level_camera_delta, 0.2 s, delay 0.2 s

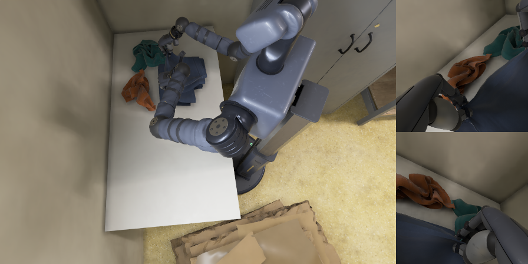R -206 1070 858, -1 99 -13, -99 0 12, 0, tips 15 33 124, 22 48 125, 3 49 126, -13 47 121, -28 49 110. L -189 1070 665, 2 99 12, 99 0 -13, 0, tips 20 -37 124, 22 -53 127, 6 -51 124, -12 -47 121, -28 -49 109. Base. Camera 2025, -2 94 33, 100 2 0

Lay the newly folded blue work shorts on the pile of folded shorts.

R473519497500499499499t506544476i496476487m503486492r500501500l500501500 L473520497500498499500t501458475i496530484m499509495r500499500l500499500 B500500500
